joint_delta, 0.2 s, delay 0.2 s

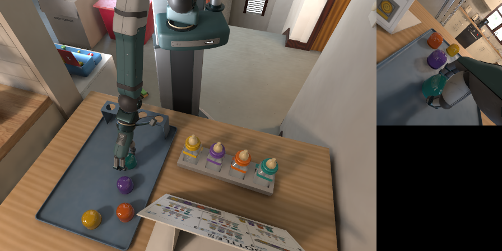R joints 30 54 106 -17 0, 557 -270 33, 0 0 -100, 86 -50 0, 48, tips 15 16 124, 21 80 125, 4 79 125. Torso joints 708. Base. Camera 1001 -118 812, -59 10 -80, 14 99 2

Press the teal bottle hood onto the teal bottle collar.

R448430525543498484t501512498i500492499m500495499 B500500500
